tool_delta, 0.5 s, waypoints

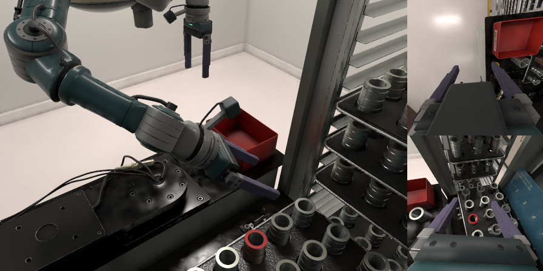R 109 424 421, 75 63 21, 27 0 -96, 80. L -19 424 858, -2 99 -11, 57 -8 -82, 80. Camera 701, 0 62 79, 100 0 0

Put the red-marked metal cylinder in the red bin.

R442500546 L506495573
